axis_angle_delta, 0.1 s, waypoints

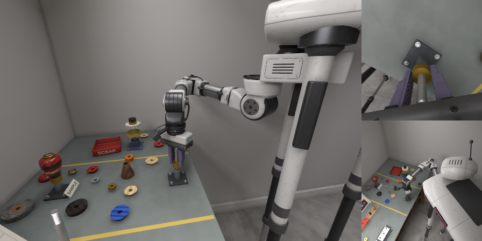R 468 238 78, 0 0 -100, 100 -8 0, 31. Base. Camera 192 670 421, 48 -81 -33, -87 -50 -2

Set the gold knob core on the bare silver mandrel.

position: 0.0 0.0 -0.5; rotation: -0.85 0.24 -0.47 0.6; gripper: 1.9
base: 0.0 0.0 0.0
